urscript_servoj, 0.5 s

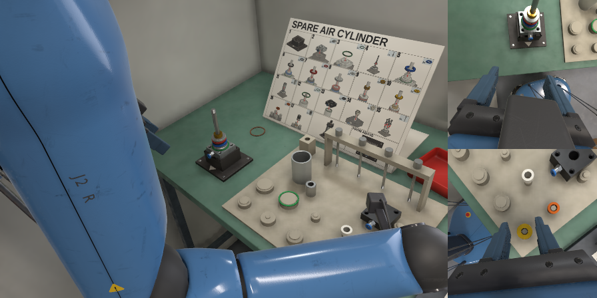R joints 40 -12 95 30 -85 85, 359 -301 852, 31 40 -86, 79 -61 0, 44. L joints 11 -29 126 17 -71 -36, 354 205 954, 46 -20 -86, -39 -92 0, 80. Torso joints 819. Base. Camera -8 -416 1431, 53 58 -61, 64 -75 -15
servoj([0.6918, -0.2086, 1.6574, 0.5313, -1.4780, 1.4794]) # right
rq_move(137) # right
servoj([0.1934, -0.5141, 2.1959, 0.3034, -1.2471, -0.6248]) # left
rq_move(38) # left
set_torso([0.819])
set_base([0.000, 0.000, 0.0000])

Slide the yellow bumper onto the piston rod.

servoj([0.6824, -0.1886, 1.5958, 0.5250, -1.4502, 1.4646]) # right
servoj([0.1944, -0.5143, 2.1960, 0.3038, -1.2473, -0.6258]) # left
set_base([0.000, 0.000, -0.0002])
